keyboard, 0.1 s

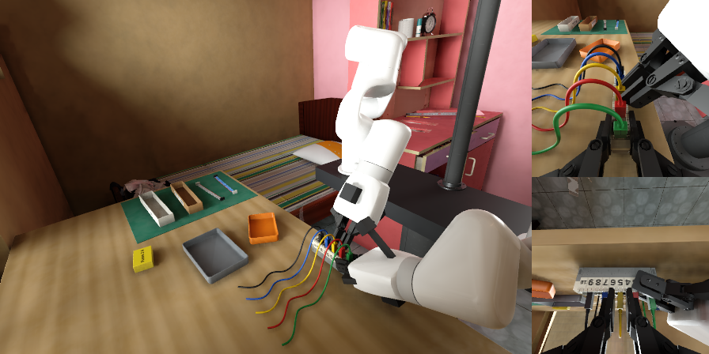R 140 404 521, -48 82 -30, 54 0 -84, 14. L 143 438 470, -48 42 77, 85 0 53, 19. Camera 471, -4 41 91, 100 9 0

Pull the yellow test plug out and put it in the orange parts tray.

L> x19
